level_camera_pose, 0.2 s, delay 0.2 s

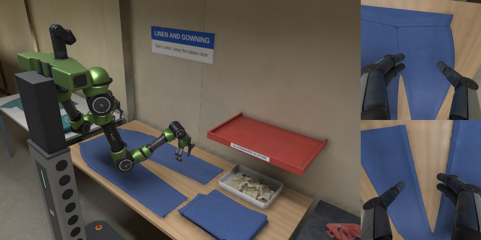R 35 936 1435, 0 100 0, -67 0 -74, 64, tips 0 -41 145, 12 40 146, -12 40 146. L -511 937 1995, 0 100 0, 67 0 74, 64, tips 0 41 146, 12 -40 146, -12 -40 146. Base. Camera 1107, 1 43 90, 100 -1 0
R509734609500600500433500426064t500500500i500500500m500500500 L372734749500600500567500574064t500500500i500500500m500500500 B500500500

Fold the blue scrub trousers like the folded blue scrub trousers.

R509745609500600500433500426064t500499500 L372745749500600500567500574065t500500499
